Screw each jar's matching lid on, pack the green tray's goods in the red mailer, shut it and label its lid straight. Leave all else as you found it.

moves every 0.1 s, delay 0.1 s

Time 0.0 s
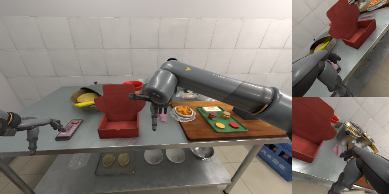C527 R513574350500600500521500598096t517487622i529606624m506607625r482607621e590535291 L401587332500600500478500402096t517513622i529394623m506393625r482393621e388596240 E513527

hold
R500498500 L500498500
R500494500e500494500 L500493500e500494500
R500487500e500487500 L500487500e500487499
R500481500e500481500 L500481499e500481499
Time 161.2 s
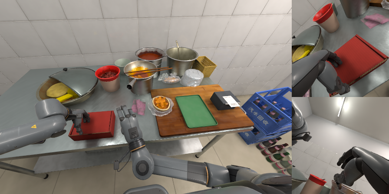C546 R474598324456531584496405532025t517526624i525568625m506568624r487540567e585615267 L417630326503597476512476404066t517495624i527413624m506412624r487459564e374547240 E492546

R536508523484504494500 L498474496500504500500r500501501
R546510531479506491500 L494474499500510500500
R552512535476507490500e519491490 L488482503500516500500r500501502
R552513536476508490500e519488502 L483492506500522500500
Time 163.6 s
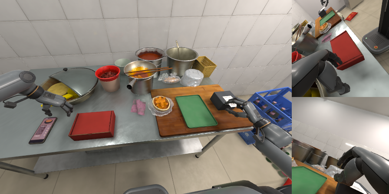C546 R623621354452552571492417556024t517526624i525567625m506567624r487540567e620584232 L385617337475597493408474472066t517495624i527412625m506412625r487460567e376548251 E492546

R550515494511501501500
R540512496509501501500
R524508497505500500500
R509503499502500500500
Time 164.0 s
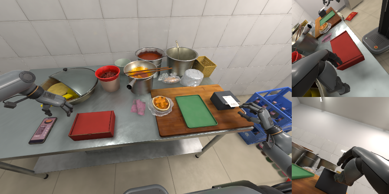C546 R642627353451539578494410542024t517526624i525567625m506567624r487540567e617591249 L385617337475597493408474472066t517495624i527412625m506412625r487460567e376548251 E492546

hold
R500500500
hold
hold
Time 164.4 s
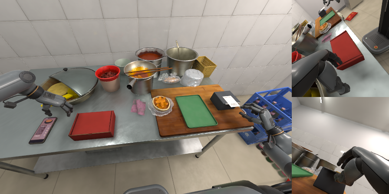C546 R643627353451539578494409541024t517526624i525567625m506567624r487540567e616592253 L385617337475597493408474472066t517495624i527412625m506412625r487460567e376548251 E492546

hold
hold
L499499499
hold
hold
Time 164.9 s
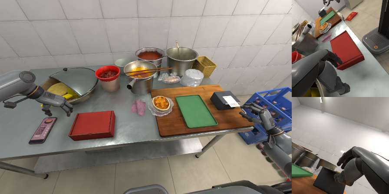C546 R643627353451539578494409542024t517526624i525567625m506567624r487540567e616592253 L385617337475597493408474472066t517495624i527412625m506412625r487460567e376548251 E492546

R499500501
R494503506
R490505512
R491504515499500500500
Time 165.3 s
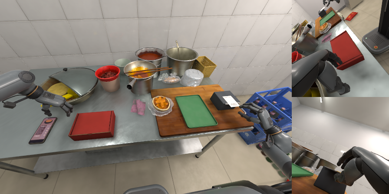C546 R641628354451539578494409542024t517526624i525567625m506567624r487540567e616592253 L385617337475597493408474472066t517495624i527412625m506412625r487460567e376548251 E492546

R495501516
R497500516
R498500515
R499500509
